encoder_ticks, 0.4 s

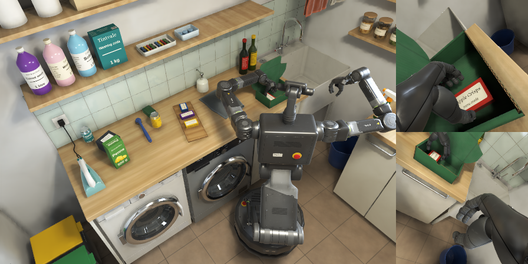R joints 83 79 -47 110 101 -84 -2, 413 -343 203, 0 0 -100, 81 58 1, 25, tips 15 27 125, 24 67 125, 6 67 125, -10 40 66, -22 39 60. L joints 101 27 -100 81 94 -47 6, 582 33 56, 0 0 -100, -65 76 0, 68, tips 15 -5 124, 21 -88 125, 4 -88 125, -13 -89 122, -27 -89 109. Torso joints 263. Base. Camera -1115 263 1401, 69 13 -72, 12 -99 -8
2988,2942,1518,3303,3199,1094,2030,25,15,27,125,24,67,125,6,67,125,-10,40,66,-22,39,60,3202,2354,908,2973,3119,1508,2114,68,15,-5,124,21,-88,125,4,-88,125,-13,-89,122,-27,-89,109,263,0,0,2048

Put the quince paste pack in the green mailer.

2986,2943,1517,3304,3197,1097,2031,25,15,27,125,24,67,125,6,67,125,-10,40,66,-22,39,60,3290,2425,923,3066,3143,1443,2176,69,15,-5,124,21,-88,125,4,-87,125,-13,-89,122,-27,-89,109,265,0,0,2048
